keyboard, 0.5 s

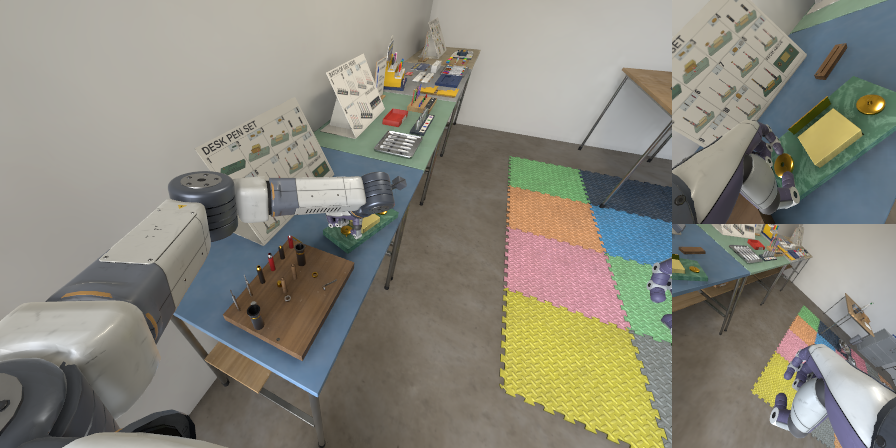R 437 337 190, -1 100 0, 38 0 93, 11, tips 18 28 107, 18 66 108, 6 43 74, -10 40 66, -21 39 59. L 30 530 551, 1 100 0, 62 -1 -79, 17, tips 18 -24 107, 17 -68 108, 7 -45 62, -10 -42 56, -22 -41 51. Head 22 42. Camera 1349, 0 67 74, 100 0 0

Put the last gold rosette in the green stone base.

L> a1 f4 x15
